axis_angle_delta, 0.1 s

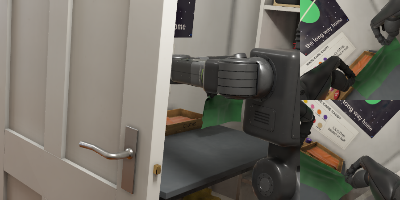R 611 -295 197, 37 8 -93, 90 21 38, 0, tips 15 37 125, 24 48 125, 8 49 125, -10 43 56, -22 42 50. L 561 -121 198, 38 -1 -93, -93 2 -38, 0, tips 15 -34 123, 23 -45 124, 6 -44 123, -10 -43 56, -22 -42 51. Base. Camera -929 1049 537, 84 -50 -20, -50 -86 8

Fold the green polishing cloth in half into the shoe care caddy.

right position: -0.2 0.0 0.1; thumb: 0.3 2.6 -1.1; index: -0.4 -1.0 -0.5; middle: -0.4 -1.1 -0.6; ring: -0.1 0.0 0.0; little: 0.0 0.0 0.0
left position: -0.2 0.0 0.1; thumb: 0.2 -2.0 -0.7; index: -0.3 0.9 -0.4; middle: -0.2 0.7 -0.5; ring: 0.0 0.0 0.0; little: 0.0 0.0 0.0
base: 0.6 0.0 0.5
